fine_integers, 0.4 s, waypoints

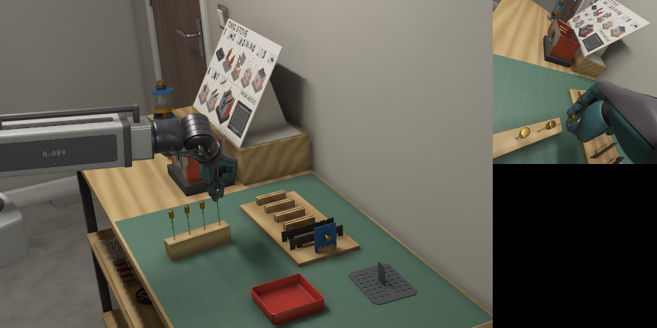R 585 -172 132, 0 0 -100, 88 47 0, 3, tips 15 38 122, 23 56 121, 7 56 122, -8 28 68, -16 30 59. Base. Camera -549 -1551 964, 61 68 -39, 71 -69 -9
58528,-17175,13201,-16084,-26929,3,334,1506,3756,12166,2345,5577,12142,651,5604,12243,-779,2821,6780,-1637,2999,5899,0,0,0

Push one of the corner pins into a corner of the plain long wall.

59042,-16548,19102,-16170,-26889,69,59,1610,4756,11765,2233,5122,12043,616,5249,12074,-779,2821,6380,-1635,3074,5839,5,14,4
